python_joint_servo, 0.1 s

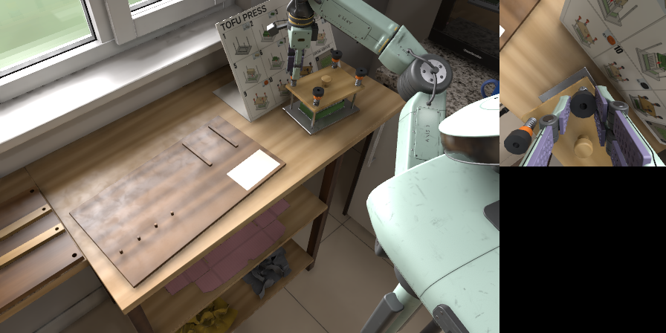R joints 43 115 -79 70 -69 108 -33, 785 -36 161, 0 0 -100, 92 -40 0, 29. Torso joints 587. Base. Camera -39 484 864, 59 -27 -76, -41 -91 1
arm.servo_j([0.749, 2.012, -1.377, 1.227, -1.200, 1.888, -0.579])
arm.gripper.move(0.029)
torso.move(0.587)
base.move(0.000, 0.000, 0.000)

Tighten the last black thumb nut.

arm.servo_j([0.752, 2.043, -1.420, 1.222, -1.158, 1.857, -0.144])
arm.gripper.move(0.022)
